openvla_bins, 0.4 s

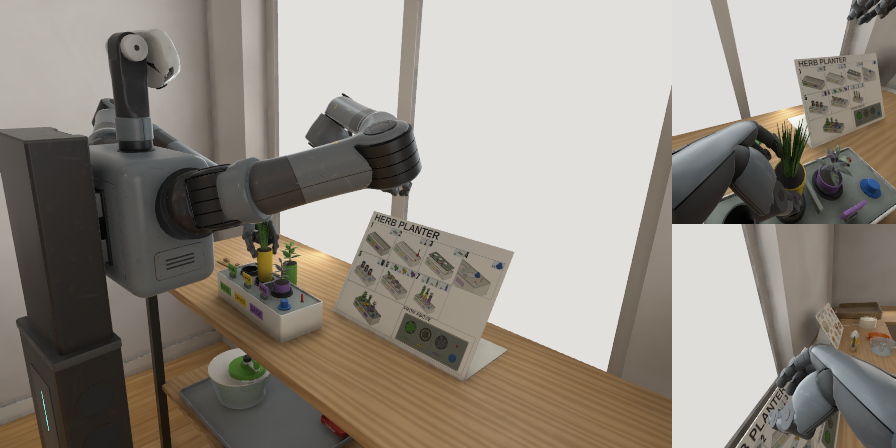R 143 -92 1142, 38 52 76, 82 18 -54, 30, tips 17 24 124, 26 70 125, 6 70 125, -13 40 67. L -196 75 1292, 27 94 -22, -82 10 -57, 25, tips 17 -16 123, 26 -70 125, 6 -45 63, -14 -43 56. Camera 616, 3 -96 -29

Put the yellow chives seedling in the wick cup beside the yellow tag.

128 128 128 128 128 128 80 128 128 128 128 128 128 128 128 128 128 128 128 128 155 137 128 128 128 25 128 128 128 128 128 128 128 128 128 128 128 128
